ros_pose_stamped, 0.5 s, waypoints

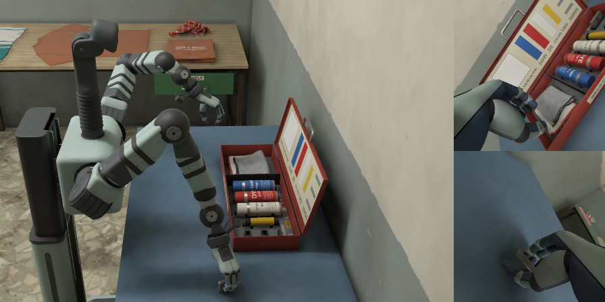R 445 -307 29, -1 0 -100, 40 -92 -1, 18, tips 13 23 105, 18 54 105, 3 55 105, -11 54 102. L 425 299 225, 9 -2 -100, -98 17 -9, 23, tips 13 -21 104, 18 -57 105, 3 -57 105, -11 -57 103. Base. Camera 316 -1406 1132, 8 85 -52, 100 -8 3
right_pose: {position: {x: 0.4451, y: -0.3073, z: 0.0286}, orientation: {x: -0.979, y: -0.203, z: 0.002, w: 0.003}}
right_gripper: {position: 0.0183}
right_thumb: {thumb_x: 0.0127, thumb_y: 0.0235, thumb_z: 0.1045}
right_index: {index_x: 0.0179, index_y: 0.0535, index_z: 0.1053}
right_middle: {middle_x: 0.0030, middle_y: 0.0553, middle_z: 0.1049}
right_ring: {ring_x: -0.0108, ring_y: 0.0544, ring_z: 0.1021}
left_pose: {position: {x: 0.4255, y: 0.2989, z: 0.2247}, orientation: {x: -0.642, y: 0.765, z: -0.036, w: 0.029}}
left_gripper: {position: 0.0229}
left_thumb: {thumb_x: 0.0125, thumb_y: -0.0215, thumb_z: 0.1042}
left_index: {index_x: 0.0175, index_y: -0.0567, index_z: 0.1053}
left_middle: {middle_x: 0.0034, middle_y: -0.0572, middle_z: 0.1053}
left_ring: {ring_x: -0.0107, ring_y: -0.0575, ring_z: 0.1026}
base: {forward: 0.0000, left: 0.0000, turn_left: 0.000}

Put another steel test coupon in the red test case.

right_pose: {position: {x: 0.4454, y: -0.3077, z: 0.0280}, orientation: {x: -0.979, y: -0.203, z: 0.002, w: 0.003}}
right_gripper: {position: 0.0036}
right_thumb: {thumb_x: 0.0123, thumb_y: 0.0290, thumb_z: 0.1046}
right_index: {index_x: 0.0180, index_y: 0.0472, index_z: 0.1051}
right_middle: {middle_x: 0.0030, middle_y: 0.0467, middle_z: 0.1050}
right_ring: {ring_x: -0.0109, ring_y: 0.0463, ring_z: 0.1022}
left_pose: {position: {x: 0.4255, y: 0.2987, z: 0.2247}, orientation: {x: -0.642, y: 0.765, z: -0.036, w: 0.030}}
left_thumb: {thumb_x: 0.0125, thumb_y: -0.0216, thumb_z: 0.1042}
left_index: {index_x: 0.0177, index_y: -0.0575, index_z: 0.1054}
left_middle: {middle_x: 0.0037, middle_y: -0.0565, middle_z: 0.1049}
base: {forward: 0.0007, left: -0.0002, turn_left: 0.000}
